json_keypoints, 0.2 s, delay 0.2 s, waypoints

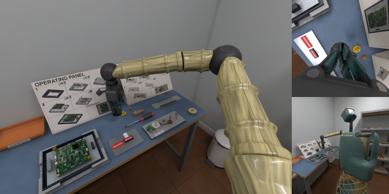R 720 -61 115, 0 0 -100, 89 -45 0, 7. Base. Head -20 35. Camera 133 -29 606, 77 -27 -58, -33 -94 0
{"arm": {"points": [719.8, -60.5, 234.5, 707.6, -54.5, 114.5, 732.0, -66.9, 114.6]}, "base": [0.0, 0.0, 0.000], "head": [-0.341, 0.620]}

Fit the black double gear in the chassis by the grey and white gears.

{"arm": {"points": [676.4, -151.2, 238.2, 666.6, -146.7, 118.2, 684.8, -155.9, 118.2]}, "base": [0.0, 0.0, 0.001]}
